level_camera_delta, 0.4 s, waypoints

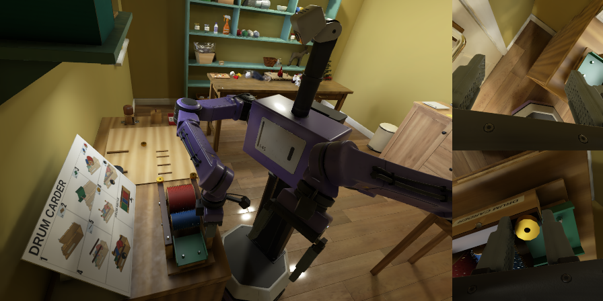R 23 589 409, 0 100 1, 14 1 -99, 34. L 147 403 236, -37 87 -33, -67 0 74, 94. Base. Camera 698, 7 58 81, 99 -13 0

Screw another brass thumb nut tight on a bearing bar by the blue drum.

R500500500500560501486 L500500500 B500500500
